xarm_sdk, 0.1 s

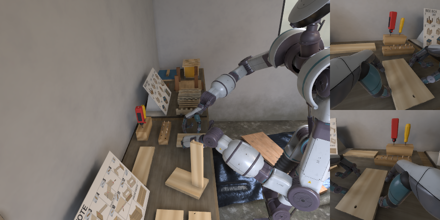R 568 -196 858, 0 56 -83, 100 -1 -1, 39, tips 19 18 153, 21 99 154, 9 55 93. L 567 -50 860, 1 -57 -82, -100 -1 0, 38, tips 19 -18 153, 21 -99 155, 8 -54 93. Base. Camera 531 980 1704, 15 -86 -49, -99 -12 -9
right.set_servo_cartesian([567.7, -196.2, 858.4, -179.2, -34.3, 88.7])
right.set_gripper_position(276)
right.move_thumb(18.5, 17.9, 153.1)
right.move_index(20.8, 99.1, 154.2)
right.move_middle(8.5, 54.6, 93.0)
left.set_servo_cartesian([567.1, -49.6, 859.8, -179.8, -34.4, -89.8])
left.set_gripper_position(274)
left.move_thumb(18.9, -17.8, 153.5)
left.move_index(20.8, -98.5, 154.6)
left.move_middle(8.5, -54.4, 93.0)
base.move(0.0, 0.0, 0.0)

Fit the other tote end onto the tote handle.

right.set_servo_cartesian([565.5, -184.3, 858.5, -179.3, -35.1, 89.5])
right.move_thumb(24.1, 17.9, 154.1)
right.move_index(21.3, 98.4, 154.5)
right.move_middle(8.5, 54.6, 92.3)
left.set_servo_cartesian([565.5, -61.1, 860.0, -179.6, -35.2, -90.6])
left.move_thumb(24.7, -17.6, 153.5)
left.move_index(21.9, -98.5, 155.2)
left.move_middle(8.4, -54.4, 92.3)
